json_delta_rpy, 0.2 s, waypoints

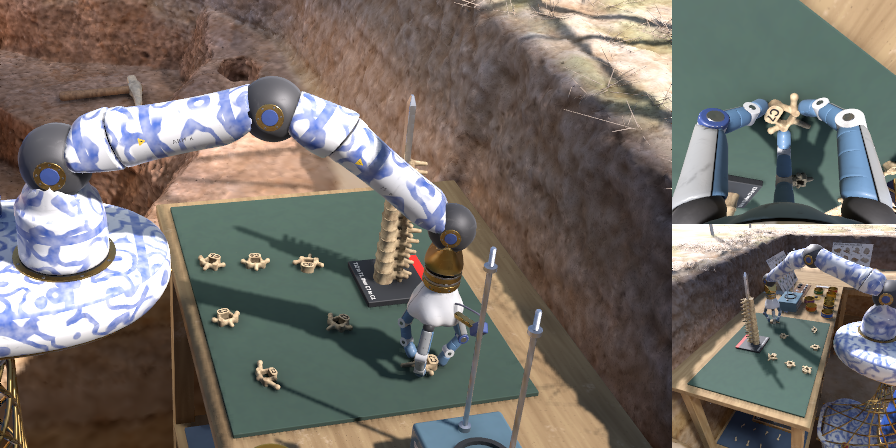R 614 -196 26, -6 0 -100, -100 4 6, 40, tips 0 -29 147, 24 14 146, -23 13 146. Base. Camera 47 -1475 1110, 25 82 -52, 96 -26 6

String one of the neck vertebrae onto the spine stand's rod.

{"arm": {"grip": 0.17, "thumb": {"thumb_x": 0.0, "thumb_y": 12.6, "thumb_z": -4.9}, "index": {"index_x": -15.5, "index_y": -8.5, "index_z": -6.6}, "middle": {"middle_x": 15.5, "middle_y": -8.5, "middle_z": -6.7}}, "base": {"forward": -0.1, "left": -0.1, "turn_left": 0.0}}
